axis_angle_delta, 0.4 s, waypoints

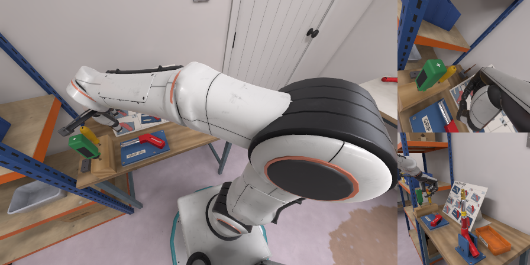R 480 364 178, 14 -6 -99, 81 59 8, 0, tips 25 53 155, 26 76 157, 9 62 94, -14 59 84, -31 58 76. Base. Camera 13 135 615, 59 -18 -78, -29 -96 0

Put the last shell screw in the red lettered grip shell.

position: 0.9 -9.3 -8.2; rotation: -0.03 0.00 1.00 12.4; gripper: 0.0; thumb: 0.1 0.3 -0.1; index: 0.1 -0.3 -0.1; middle: 0.0 0.0 0.0; ring: 0.0 0.0 0.0; little: 0.1 0.0 0.1
base: 0.0 0.0 0.0
